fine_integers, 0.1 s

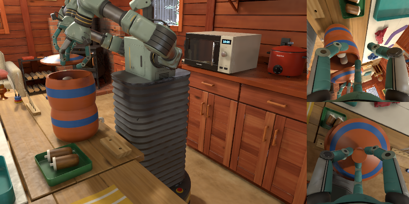R 477 -46 428, 40 15 -90, -8 -98 -20, 28, tips 0 -21 145, 21 13 146, -17 11 145. L 526 199 411, 31 -28 -91, 85 51 13, 51, tips 0 33 147, 29 -17 147, -29 -17 146. Base. Camera 794 1104 579, -55 -76 -35, -81 59 0
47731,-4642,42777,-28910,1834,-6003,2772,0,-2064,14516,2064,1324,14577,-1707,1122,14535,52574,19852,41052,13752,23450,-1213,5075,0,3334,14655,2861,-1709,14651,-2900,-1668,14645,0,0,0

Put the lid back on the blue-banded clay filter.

47630,285,41055,-28880,727,-5574,1288,100,318,13231,-2119,-717,11178,2285,-748,11084,54166,25186,42003,12905,22034,-2212,5096,0,3360,14661,2902,-1712,14646,-2906,-1685,14639,-3,-14,0
